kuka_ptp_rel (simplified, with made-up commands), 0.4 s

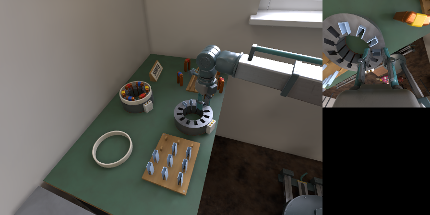R joints 11 92 125 125 0 -92 24, 746 -134 70, 0 0 -100, -57 -82 0, 32. Torso joints 581. Base. Camera 664 434 620, 33 -63 -70, -92 -38 -9

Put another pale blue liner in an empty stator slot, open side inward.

PTP_REL {A1 -0.29, A2 1.24, A3 0.3, A4 0.3, A5 0.00, A6 -1.24, A7 0.04}
GRIP(31.5)
